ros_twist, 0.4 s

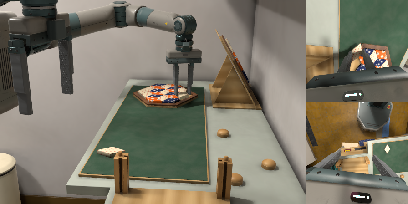R 474 -217 263, 0 0 -100, 0 100 0, 128. L 539 530 67, 0 -1 -100, -86 -51 0, 40. Base. Camera 940 -812 500, -35 88 -32, 93 37 0

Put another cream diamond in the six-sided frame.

right_twist: {linear: {x: 0.000, y: 0.001, z: 0.000}, angular: {x: 0.00, y: 0.00, z: 0.00}}
right_gripper: {position: 0.128}
left_twist: {linear: {x: -0.036, y: 0.109, z: -0.010}, angular: {x: -0.01, y: 0.00, z: 0.45}}
left_gripper: {position: 0.030}
cmd_vel: {linear: {x: 0.000, y: 0.000}, angular: {z: 0.000}}
